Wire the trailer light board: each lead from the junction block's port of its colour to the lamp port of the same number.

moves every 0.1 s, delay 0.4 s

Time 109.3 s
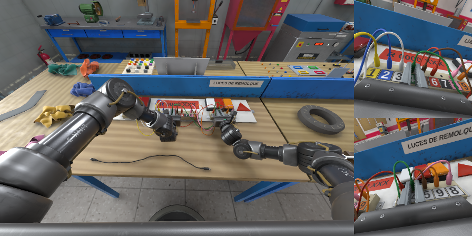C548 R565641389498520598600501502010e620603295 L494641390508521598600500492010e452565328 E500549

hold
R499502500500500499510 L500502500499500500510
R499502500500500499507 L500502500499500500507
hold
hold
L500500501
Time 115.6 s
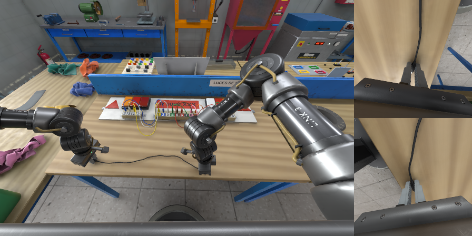C548 R535654303520598498512500599010e561549330 L397654315480598505477500403010e364551297 E500549

R494458521513511512500 L516458518512484483500
R491462527515514514500 L520462524516480479500
R489474535516515515500 L524475531517479477500
R487484543517515515500 L528485537517479477500
R486492547517515516500 L530493540517479477500
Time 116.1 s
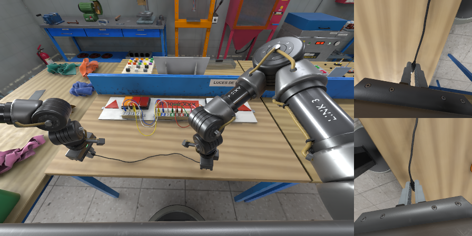C549 R534642307514599504519494598010e565539329 L399642318489599511488509401010e360544292 E500549

R485496548518515516500e513507500 L532496541517478477500
R485497548518515516500e510513501 L532497540518478476500
R485497547518515516500e508516502 L532497540518479476500
R486497547518515516500 L531498540518479476500
R486498547518515516500 L531498541518478477500
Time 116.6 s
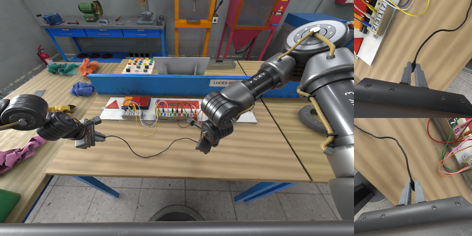C549 R528632327492595531548476585010e577531327 L413632335518590540532533411010e351546278 E500549

R487499547518516517500 L530499540517478478500e514537519
R488499545520518518500 L529499539517479478500e520544522
R490500541521519519500 L524500536516481480500e523546521
R492501538522519519500 L518501534515482482500
R494502536523519520500 L513503535514483482500
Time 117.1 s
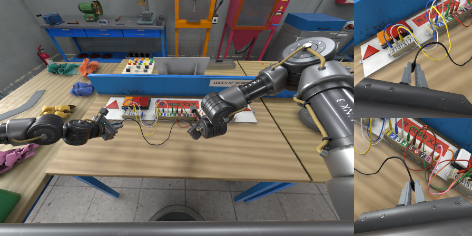C548 R520630351481576562574470560010e581539328 L429630355528563572575533442010e353559281 E500549

R496504536523519520500 L510505535513484483500
R498505536521518519500 L507506536512485484500
R498505536518515516500 L505506536511487487500
R498505531511509509500 L504507532507491492500
R498506526 L504507527
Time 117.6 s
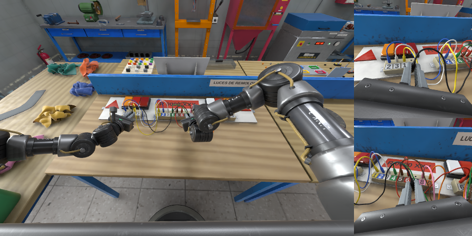C548 R516630371486542590596484522010e576555329 L439630374518535592596514476010e365580291 E500549

R499508517 L503509518e512501510
R500510510 L502510511
R500509505 L501510505
R500507502 L501507502
R500504500 L500504500
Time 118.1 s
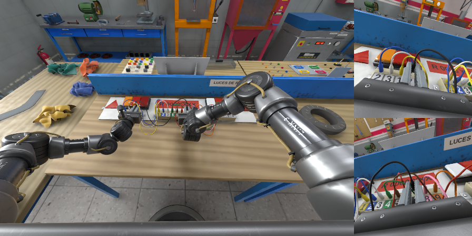C549 R516633387498521598600500503010e563562329 L440633390508520598600500492010e379594298 E500549

hold
hold
hold
hold
hold
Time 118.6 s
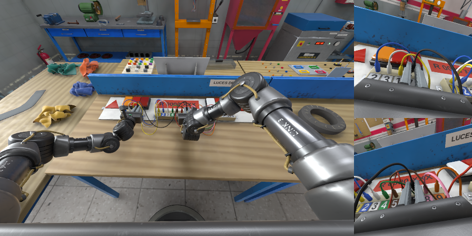C548 R516636389497521598600500503010e559562329 L441636392508521598600500492010e382595300 E500549

R500503501 L501503500
R500506501 L501506500
R500509501 L501509500
R500511501499500500500 L500510500499500500500
R500513500498500500500 L501513501498500500500
R500517500497500500500 L501516501497500500500
R500517501 L500516501
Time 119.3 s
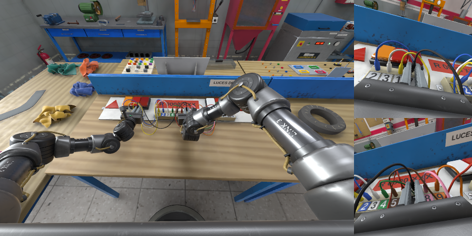C548 R515638389497521598600500503010e558562329 L441638392508521598600500492010e382596300 E500549

hold
R500511502496500500500
hold
hold
R500515502 L501515501
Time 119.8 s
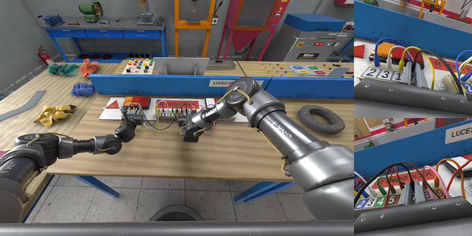C548 R515641390498520598600500502010e555565330 L441641393508521598600499492010e384598301 E500549

R500518502 L501518501496500501500
R500519502495500499500 L501519502
R500518502 L501518501
R500511502496500499500 L500510501497501501500
R500504501498499499500 L500503501498501501500
R500502501 L500502501
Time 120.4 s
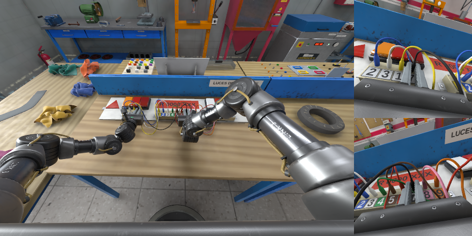C548 R515641391498519598600501502010e555566331 L441641394507520598600499493010e384599302 E500549

hold
hold
R500502501499500500510 L500501501500500501510
R500502501499500500507 L500501501500500501507
L501502500
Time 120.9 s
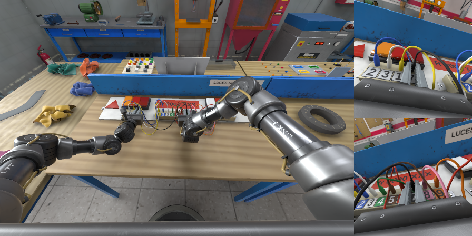C548 R516640389497520598600500503010e556565329 L441641392508521598600499492010e383598299 E500549

hold
R499500499
R499499494 L500499496
R500498487499499499500 L499498492
R501494473495495495500 L498497483499501501500
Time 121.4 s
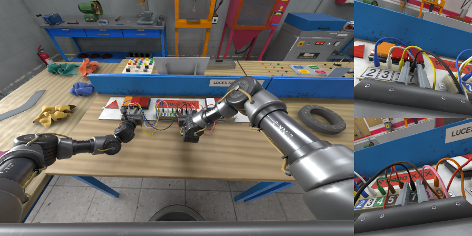C548 R516641389497521598600500503017e556565329 L441641392508521598600500492017e383598299 E500549

R501488461491491490500 L498495476497502503500
R501481454485486485500 L498491470495505506500e478483491
R503476452482483483540 L499488468493508508500
R511475455484484484540 L498486469491510510500
R521478458487486487540e547508493 L498484471490510510540
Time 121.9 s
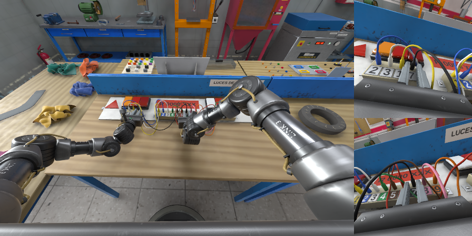C549 R516640383495524597600498505017e560564329 L441640388508521597600501491017e382597298 E500549

R535484466489489488533e546496492 L498482472490510510540
R547489473490490488500e561482485 L497483470490510511539
R554495476489490488500e579482473 L495484468490511511500
R556499476488489489500e584490463 L495488465490511511500
R556497477488488489500e578491456 L493490465490511511500
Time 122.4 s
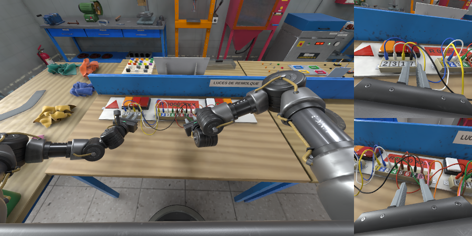C548 R520629361482551584592478533042e583559328 L440634373517535592597512478022e368586293 E500549

R556498477489488489500e569490451 L490493465489510512500
R552498479490490490500 L488495467491508510500
R547498481492492492500 L489497470493506507500
R535498486494495495500 L492499477
R524500491 L495499485
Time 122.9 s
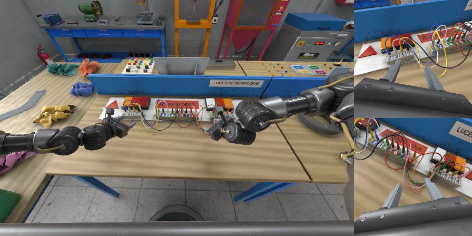C548 R545627348480569569578469554060e618553314 L437627357524553581587525458061e357568286 E500549

R512500496 L497500493499500501500
hold
hold
hold
hold
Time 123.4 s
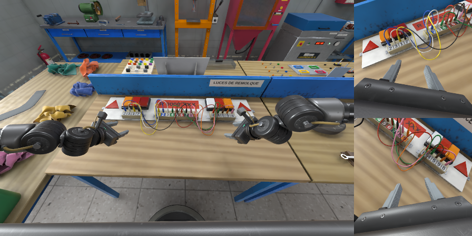C548 R566625340480579557567468567060e639550294 L433625344525563573580529448061e352559281 E500549

hold
hold
hold
hold
hold
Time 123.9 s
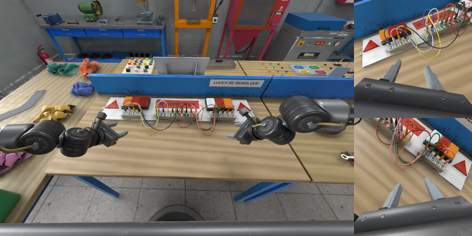C549 R567625339481580557567468567060e641550293 L433625343524564573580529448061e352559280 E500549

hold
hold
hold
hold
hold
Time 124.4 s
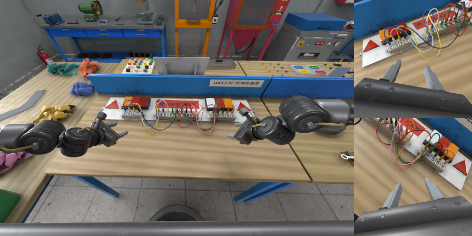C549 R567625339481580557567468567060e640550293 L433625343524564573580529448061e352559280 E500549

done
